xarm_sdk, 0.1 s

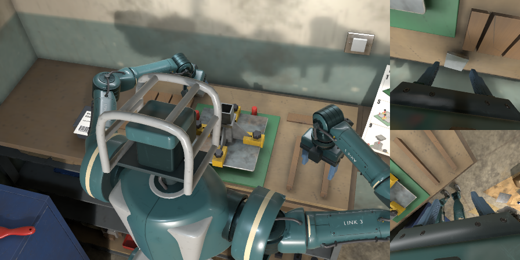R 363 -266 221, 0 0 -100, -27 -96 0, 74. L 665 298 79, 45 1 -89, -8 100 -3, 72. Base. Camera -414 -378 1280, 55 36 -76, 46 -88 -9
right.set_servo_cartesian([363.4, -265.9, 221.4, 180.0, 0.2, -15.4])
right.set_gripper_position(575)
left.set_servo_cartesian([664.7, 298.0, 78.6, -177.8, 26.5, -174.3])
left.set_gripper_position(557)
base.move(0.0, 0.0, 0.0)

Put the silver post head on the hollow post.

right.set_servo_cartesian([363.4, -265.8, 221.5, 180.1, 0.2, -15.5])
left.set_servo_cartesian([677.6, 298.9, 74.4, -179.1, 28.3, -178.9])
